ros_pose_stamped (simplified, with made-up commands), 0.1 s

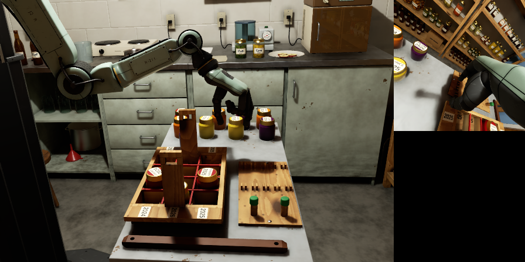R 602 262 132, 1 -9 -100, 99 17 0, 37, tips 20 18 148, 20 95 150, 8 53 90, -13 49 80. Base. Camera 952 -715 531, -40 83 -38, 91 42 -5
pose: {position: {x: 0.6022, y: 0.2617, z: 0.1320}, orientation: {x: 0.644, y: 0.764, z: -0.029, w: 0.032}}
gripper: {position: 0.0368}
thumb: {thumb_x: 0.0198, thumb_y: 0.0178, thumb_z: 0.1484}
index: {index_x: 0.0198, index_y: 0.0946, index_z: 0.1500}
middle: {middle_x: 0.0076, middle_y: 0.0527, middle_z: 0.0895}
ring: {ring_x: -0.0133, ring_y: 0.0486, ring_z: 0.0796}
base: {forward: 0.0000, left: 0.0000, turn_left: 0.000}

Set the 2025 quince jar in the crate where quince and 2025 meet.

pose: {position: {x: 0.5884, y: 0.3115, z: 0.1321}, orientation: {x: 0.685, y: 0.727, z: -0.035, w: 0.038}}
gripper: {position: 0.0367}
thumb: {thumb_x: 0.0198, thumb_y: 0.0175, thumb_z: 0.1484}
index: {index_x: 0.0198, index_y: 0.0940, index_z: 0.1500}
middle: {middle_x: 0.0079, middle_y: 0.0524, middle_z: 0.0893}
ring: {ring_x: -0.0133, ring_y: 0.0486, ring_z: 0.0794}
